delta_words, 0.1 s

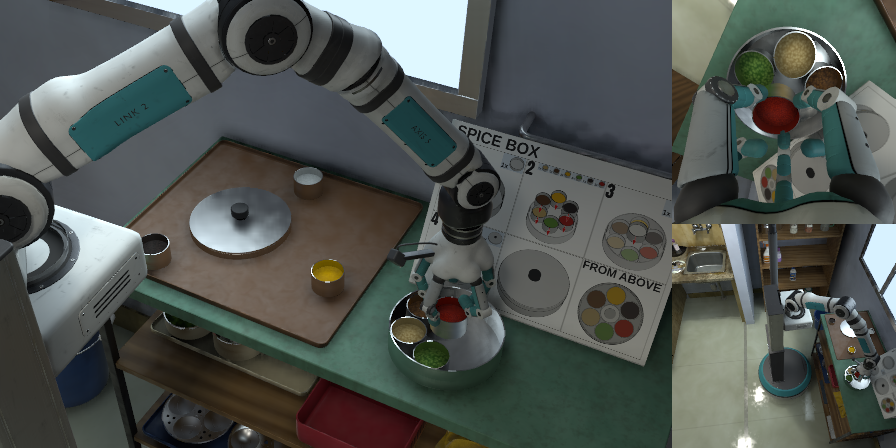R 186 993 967, -1 100 0, 66 0 75, 51, tips 0 -43 146, 29 -10 147, 16 22 108, -17 24 147, -26 -8 108. Base. Camera 1101, 0 65 76, 100 0 0

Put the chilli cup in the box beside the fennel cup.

R right 24 down 5 near 26 ccw 3 close 15t500504499i492502497m500500500r507491496l500500500 B500500500
